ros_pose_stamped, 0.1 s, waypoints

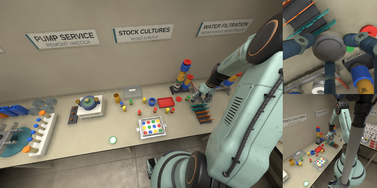R 382 -268 147, 1 0 -100, 90 44 0, 46, tips 0 -32 146, 27 15 146, -26 15 146. Base. Head -9 54. Camera 42 199 770, 58 -9 -81, -15 -99 0
pose: {position: {x: 0.3825, y: -0.2681, z: 0.1471}, orientation: {x: 0.529, y: 0.849, z: 0.001, w: 0.003}}
gripper: {position: 0.0460}
thumb: {thumb_x: 0.0000, thumb_y: -0.0319, thumb_z: 0.1457}
index: {index_x: 0.0267, index_y: 0.0150, index_z: 0.1460}
middle: {middle_x: -0.0264, middle_y: 0.0153, middle_z: 0.1458}
base: {forward: 0.0000, left: 0.0000, turn_left: 0.000}
head: {pan: -0.150, tilt: 0.950}

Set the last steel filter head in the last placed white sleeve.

pose: {position: {x: 0.4190, y: -0.2938, z: 0.1771}, orientation: {x: 0.516, y: 0.857, z: -0.002, w: 0.000}}
gripper: {position: 0.0314}
thumb: {thumb_x: 0.0000, thumb_y: -0.0247, thumb_z: 0.1436}
index: {index_x: 0.0171, index_y: 0.0096, index_z: 0.1429}
middle: {middle_x: -0.0170, middle_y: 0.0105, middle_z: 0.1424}
base: {forward: 0.0000, left: -0.0004, turn_left: 0.000}
